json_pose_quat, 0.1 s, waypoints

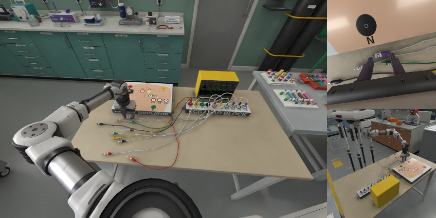R 796 75 847, 1 -2 -100, -29 -96 2, 42. Base. Camera 248 -17 1475, 66 -15 -74, -22 -98 0
{"arm": {"position": [0.796, 0.075, 0.847], "rotation": [0.011, 0.989, -0.148, 0.006], "gripper": 0.042}, "base": [0.000, 0.000, 0.000]}

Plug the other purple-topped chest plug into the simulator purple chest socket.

{"arm": {"position": [0.796, 0.075, 0.857], "rotation": [0.009, 0.989, -0.147, 0.012], "gripper": 0.044}}
